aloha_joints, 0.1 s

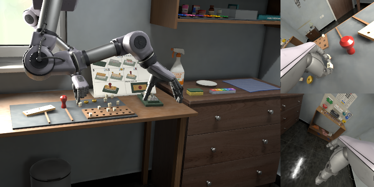R joints -19 28 129 16 -71 18, 385 -348 1072, 0 0 -100, 100 0 0, 96, tips 15 -12 123, 26 105 124, 5 106 125, -16 106 122, -40 102 103. L joints -51 32 104 77 -38 -90, 68 328 835, 0 0 -100, -47 88 0, 5, tips 14 -31 124, 22 -59 125, 5 -43 73, -11 -40 65, -27 -38 58. Torso joints 668. Base. Camera 127 -1410 1413, 16 94 -29, 99 -15 6
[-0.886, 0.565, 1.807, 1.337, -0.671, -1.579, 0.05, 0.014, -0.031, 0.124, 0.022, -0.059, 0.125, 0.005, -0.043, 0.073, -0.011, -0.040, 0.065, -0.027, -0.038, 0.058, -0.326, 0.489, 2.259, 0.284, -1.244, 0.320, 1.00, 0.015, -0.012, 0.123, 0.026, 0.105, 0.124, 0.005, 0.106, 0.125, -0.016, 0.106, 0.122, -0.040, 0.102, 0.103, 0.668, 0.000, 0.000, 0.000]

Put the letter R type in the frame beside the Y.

[-0.885, 0.564, 1.807, 1.337, -0.671, -1.579, 0.00, 0.016, -0.044, 0.120, 0.021, -0.049, 0.122, 0.005, -0.043, 0.070, -0.011, -0.040, 0.063, -0.027, -0.038, 0.055, -0.326, 0.489, 2.259, 0.284, -1.244, 0.320, 1.00, 0.015, -0.012, 0.123, 0.026, 0.105, 0.124, 0.005, 0.106, 0.125, -0.016, 0.106, 0.122, -0.040, 0.102, 0.103, 0.668, 0.000, 0.000, 0.000]
